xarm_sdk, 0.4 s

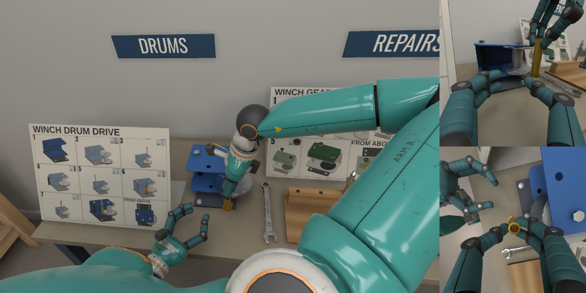R 397 -214 139, 11 24 -96, 92 -39 0, 9, tips 0 -14 145, 12 13 146, -12 11 147. L 377 -124 74, 79 -61 0, -61 -79 0, 38, tips 0 28 145, 12 -27 147, -12 -27 146. Base. Camera -11 -182 648, 75 -4 -66, -10 -99 -6
right.set_servo_cartesian([397.2, -214.3, 139.0, 179.8, -15.5, 67.3])
right.set_gripper_position(61)
right.move_thumb(0.0, -13.7, 144.8)
right.move_index(11.5, 13.4, 146.2)
right.move_middle(-11.5, 11.4, 146.8)
left.set_servo_cartesian([377.1, -124.0, 73.6, -138.3, -89.7, -79.2])
left.set_gripper_position(253)
left.move_thumb(0.0, 27.6, 145.3)
left.move_index(11.5, -27.1, 146.6)
left.move_middle(-11.5, -26.9, 146.3)
base.move(0.0, 0.0, 0.0)

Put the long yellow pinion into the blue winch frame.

right.set_servo_cartesian([405.1, -148.5, 132.2, 180.9, -15.0, 77.8])
right.set_gripper_position(0)
right.move_thumb(0.0, 3.3, 136.9)
right.move_index(11.5, 0.1, 140.4)
right.move_middle(-11.5, -2.8, 140.6)
left.set_servo_cartesian([377.0, -123.9, 73.6, -138.7, -89.7, -78.9])
left.set_gripper_position(257)
left.move_thumb(0.0, 27.7, 145.3)
left.move_index(11.5, -27.4, 147.0)
left.move_middle(-11.5, -27.2, 146.3)
base.move(-0.1, 0.0, 0.0)
